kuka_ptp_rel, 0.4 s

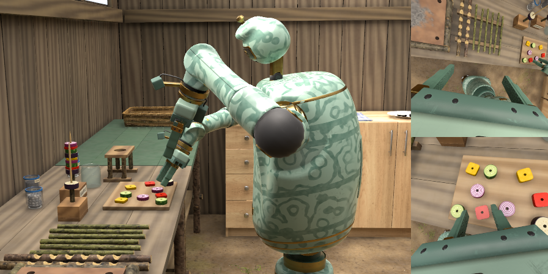R joints 59 72 -66 131 -150 70 21, 468 -258 76, 51 22 -83, 40 -92 0, 51. L joints -9 96 59 139 -99 105 22, 349 285 327, 37 -23 -90, -8 -97 21, 110. Torso joints 272. Base. Camera 180 1533 586, 7 -98 -19, -100 -7 -1

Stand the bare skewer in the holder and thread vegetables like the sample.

R: PTP_REL {A1 -1.07, A2 -0.86, A3 -0.44, A4 -1.43, A5 -0.94, A6 -1.25, A7 0.22}
R: GRIP(48.5)
L: PTP_REL {A1 -0.04, A2 0.05, A3 -0.02, A4 -0.03, A5 0.01, A6 -0.06, A7 0.02}
